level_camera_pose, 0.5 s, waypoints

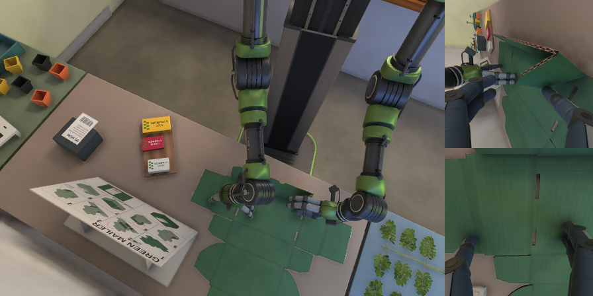R 38 1059 290, 0 100 -1, 95 -1 -30, 126, tips 0 -75 145, 12 74 147, -12 74 147. L 248 1005 272, -84 49 24, 47 87 -13, 69, tips 0 44 146, 12 -42 147, -12 -42 147. Base. Camera 1936, 1 90 44, 100 -1 0
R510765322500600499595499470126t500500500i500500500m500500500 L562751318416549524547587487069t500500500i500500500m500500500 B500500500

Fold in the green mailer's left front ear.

R509767324501600500596499471117t500509504i500490503m500494502 L559752324419548533545588482069t500499500
